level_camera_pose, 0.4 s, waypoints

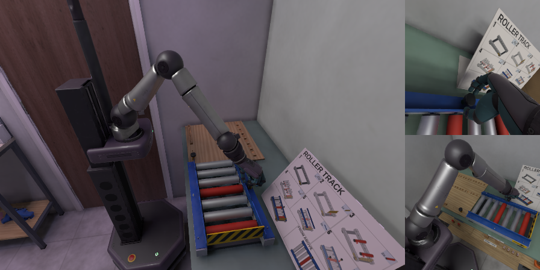R 192 637 594, -1 100 0, 96 1 -28, 37, tips 15 21 124, 24 73 125, 6 73 125, -10 41 66, -21 39 59. Base. Camera 745, -2 55 84, 100 3 0
R548659398499600500596501472037t500500500i500500500m500500500r500500500l500500500 B500500500

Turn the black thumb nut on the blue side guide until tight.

R549659399500600500582500557037t500499500r500500499
